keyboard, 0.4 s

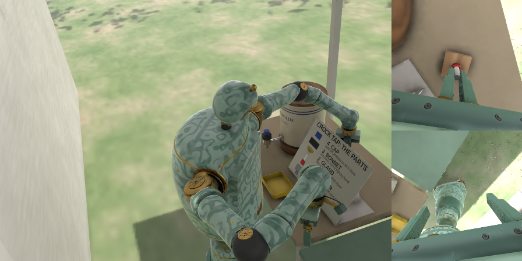R 236 988 827, 0 100 0, -42 0 -91, 110. L 595 1275 1542, 4 100 8, 92 0 -39, 11. Base. Camera 1341, -7 56 82, 99 13 0

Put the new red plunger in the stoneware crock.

L> r57 s1 x10
